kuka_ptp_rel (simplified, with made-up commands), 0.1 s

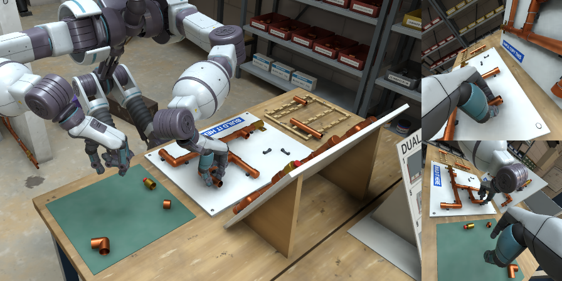R joints 143 79 -100 104 108 -61 -22, 700 -426 930, -1 0 -100, 71 70 0, 21, tips 21 29 153, 22 87 155, 8 54 93. L joints 131 -8 -101 58 82 -115 158, 819 -159 839, 10 0 -99, 6 -100 0, 6, tips 23 -40 153, 25 -76 155, 9 -56 78. Torso joints 273. Base. Camera 1481 -783 1607, -61 55 -57, 65 76 4

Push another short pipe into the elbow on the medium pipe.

L: GRIP(0.0)
L: SET_thumb({thumb_x -1.3, thumb_y 6.6, thumb_z 2.1})
L: SET_index({index_x -1.1, index_y -6.2, index_z 2.1})
